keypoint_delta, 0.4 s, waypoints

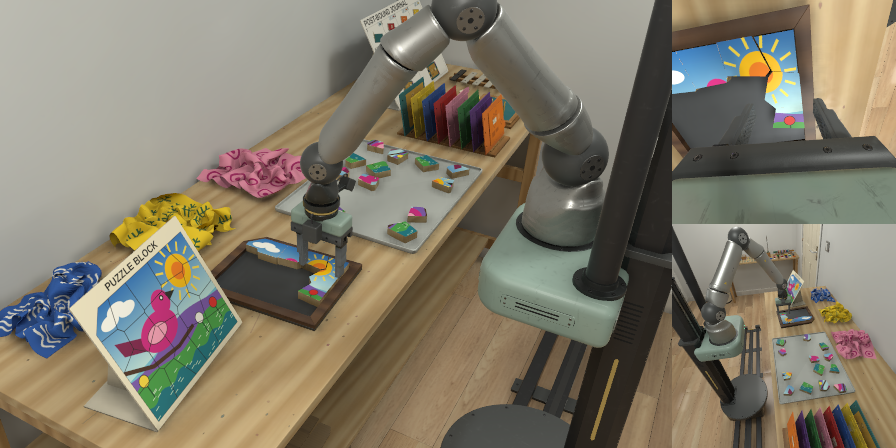R -20 786 1099, 0 100 0, 87 0 -49, 71. Base. Camera 1651, 1 53 85, 100 -1 0

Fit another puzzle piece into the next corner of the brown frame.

R567500628509499511492499487
